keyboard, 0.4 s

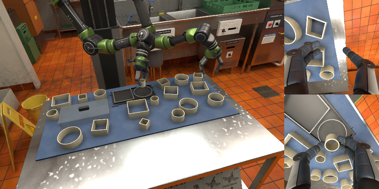R -32 533 850, -1 100 0, 44 0 90, 29, tips 0 -24 145, 12 22 146, -12 22 146. L 366 532 927, 0 100 0, 100 0 -4, 57, tips 0 38 145, 12 -36 147, -12 -36 147. Base. Camera 626, -3 59 80, 100 6 0

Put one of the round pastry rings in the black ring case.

R> f41 w1 l1 x15
